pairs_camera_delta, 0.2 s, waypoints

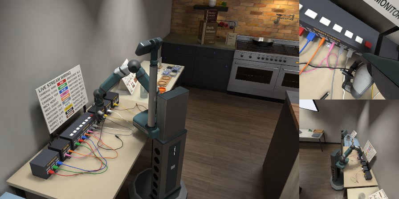R -368 176 1937, 50 87 4, -60 31 74, 1, tips 19 35 106, 19 56 107, 6 45 62. Base. Camera 2043, 3 -88 -48

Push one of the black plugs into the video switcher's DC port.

position x=-5 y=-4 z=+13 rotation rx=-0.2 ry=+18.2 rz=+14.3 grip=-1 thumb thumb_x=+2 thumb_y=+13 thumb_z=-7 index index_x=+3 index_y=-12 index_z=-7 middle middle_x=+0 middle_y=+0 middle_z=+1 | base forward=+0 left=+0 turn_left=+0.0
